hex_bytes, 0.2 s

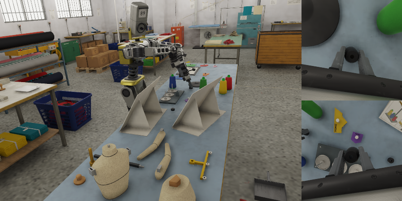R 215 481 1754, 38 93 3, 9 0 -100, 33. L 339 680 2024, 37 93 -1, -3 0 -100, 30. Base. Camera 712, -2 37 93, 100 6 0

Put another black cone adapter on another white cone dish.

800800800800800800CB282784560E7B58018BED12800800800
